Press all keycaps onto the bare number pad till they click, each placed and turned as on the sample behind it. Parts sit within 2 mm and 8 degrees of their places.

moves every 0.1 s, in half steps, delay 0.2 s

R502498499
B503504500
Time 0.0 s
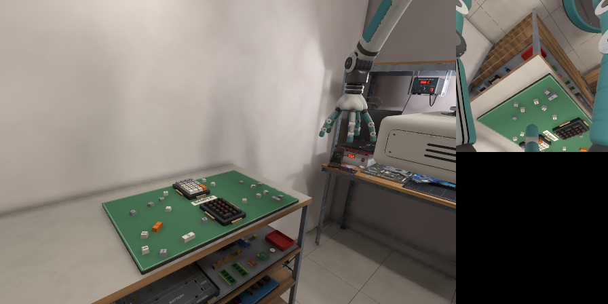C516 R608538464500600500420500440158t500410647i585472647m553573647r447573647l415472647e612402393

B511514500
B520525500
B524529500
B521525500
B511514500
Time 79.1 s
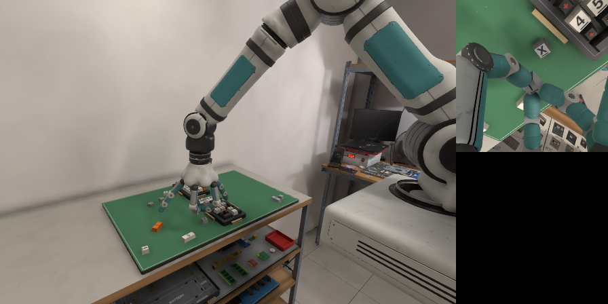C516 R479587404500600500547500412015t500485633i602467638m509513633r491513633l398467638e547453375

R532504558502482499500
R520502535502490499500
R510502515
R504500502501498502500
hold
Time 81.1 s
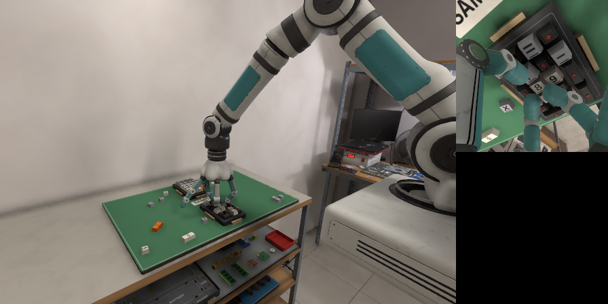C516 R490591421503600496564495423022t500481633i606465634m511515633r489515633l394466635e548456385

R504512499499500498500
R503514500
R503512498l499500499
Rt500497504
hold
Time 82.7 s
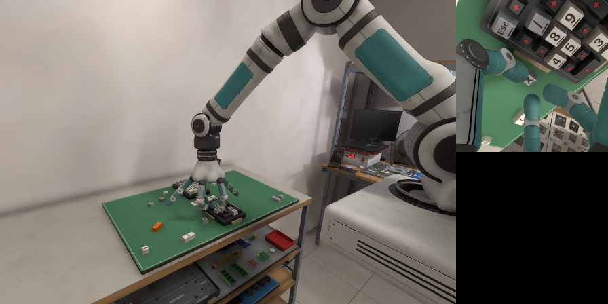C516 R482589408503600491529491405023t500480633i612464630m511515633r489515633l387464629e546456381

R438496426504578502500
R439500428504576499500
R439502428504574499500
R438504426504574499500
R439506428503574498500
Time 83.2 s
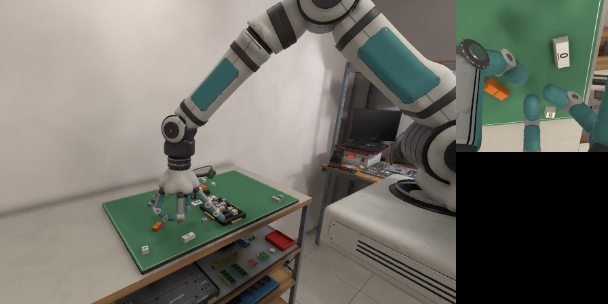C516 R465588390499600496464496407022t500481633i612464630m511515633r489515633l387464629e539458370

R443506433503572498500
R457506450502554499500
R475502469500534500500
R491498487
R499498496498504501500
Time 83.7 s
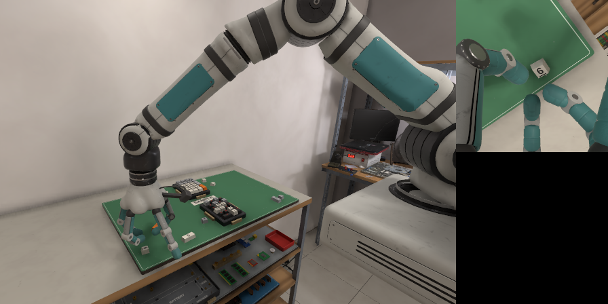C516 R448591371500600500414501449022t500481633i612464630m511515633r489515633l387464629e530466361

hold
hold
R503512498500498500500
R505526497
R504530495501498502500
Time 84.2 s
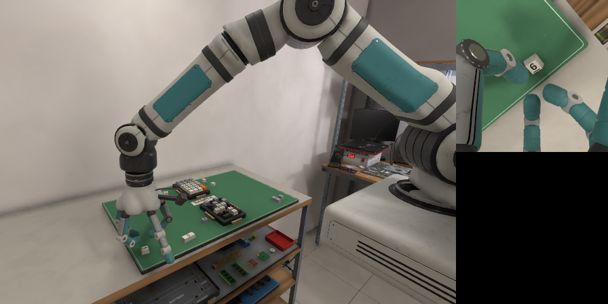C516 R447591370500600500412500453022t500481633i612464630m511515633r489515633l387464629e529467361

R505526497501498502500
R503520498
R502510499t500502500m499499500r501498500
R503502500t500505500m497496500r503496500
Rt500505500
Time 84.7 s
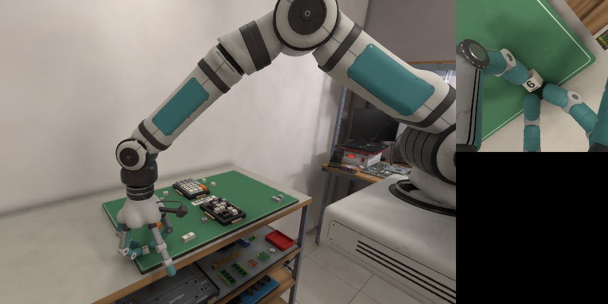C516 R448598369500600500412500452022t500481633i612464630m511515633r489515633l387464629e527470361

Rt500505500m497496500r503496500
Rr503496500
Rt500502498m499498498r501499498l501500501
Ri498501502m498498497r501498497l504501504
R503492498t500503497i496501503l505501505
